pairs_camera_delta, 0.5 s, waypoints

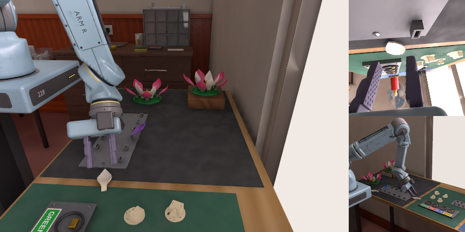R -135 91 466, 14 98 -17, 97 -11 20, 36. Camera 324, 0 -90 -44

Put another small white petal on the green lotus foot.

position x=+5 y=+27 z=-3 rotation rx=-0.2 ry=-0.8 rz=-0.1
